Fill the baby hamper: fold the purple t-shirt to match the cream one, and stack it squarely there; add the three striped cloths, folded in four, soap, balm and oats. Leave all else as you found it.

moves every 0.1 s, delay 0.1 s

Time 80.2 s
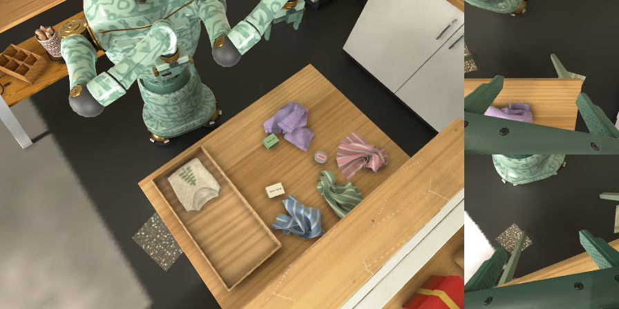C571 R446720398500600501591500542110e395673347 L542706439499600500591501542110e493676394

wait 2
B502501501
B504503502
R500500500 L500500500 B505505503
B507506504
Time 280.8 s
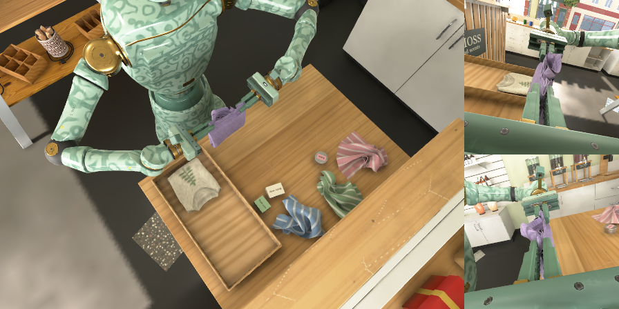C571 R478706342578514562562499422006e366701320 L499706358423514438438500578007e566702463

B500436500
B500439500
B500443500
B500449500
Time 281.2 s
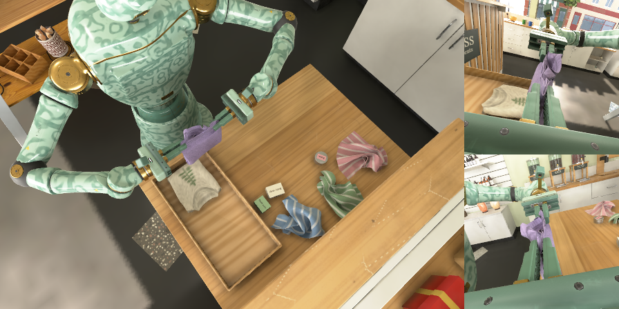C571 R457706325578514561562499422006e345701303 L478706341423514438438500578007e545702446

B500456500
B500464500
B500473500
B500483500
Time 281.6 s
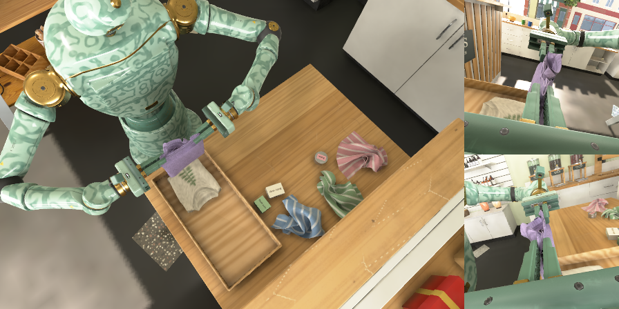C571 R443706315578514562562499422006e330701291 L464706330423514438438500578007e530702435

hold
hold
hold
hold
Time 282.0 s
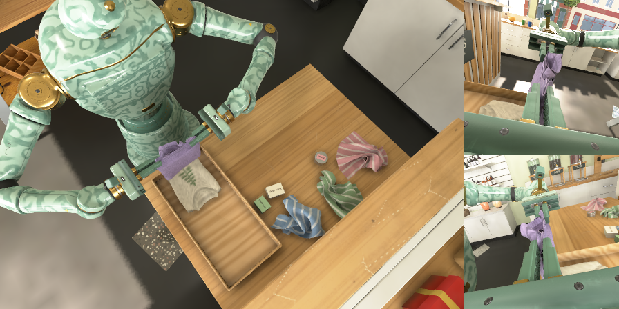C571 R442706313578514562562499422006e327701288 L462706329423514438438500578007e526702432

hold
hold
R498503501 L498503501
R496508501 L496507502
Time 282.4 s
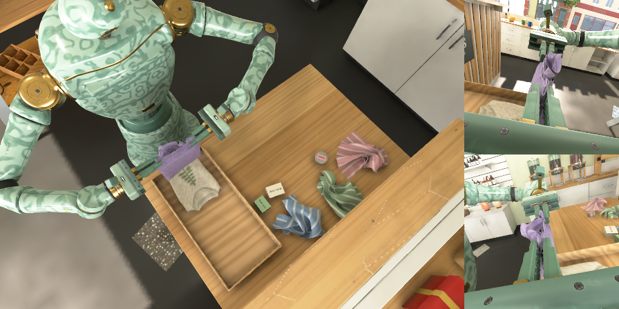C571 R441706313578514562562499422006e326701289 L461707329423514438438500578007e526702432

R494512501 L495511502
R494513501 L495513503
R495514501 L495514503500501500500
R497514500501501501500 L497514502500500501500
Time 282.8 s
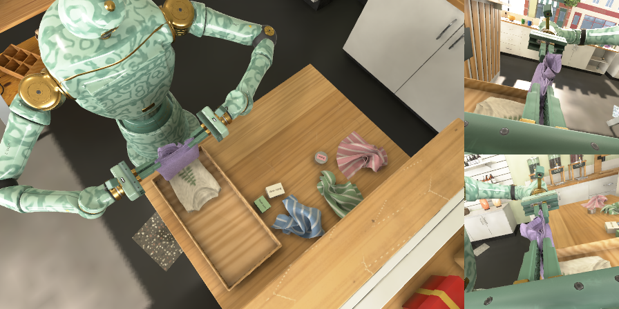C571 R439712313578514562562499422006e325703290 L459712329422514439438500579007e525705432

R500514497505503504500 L501513498504497504500
R503512494508506507500 L504512495508495506500
R505509493508507508500 L506509493510493506500
R506506492507507508500 L506506493510493505500
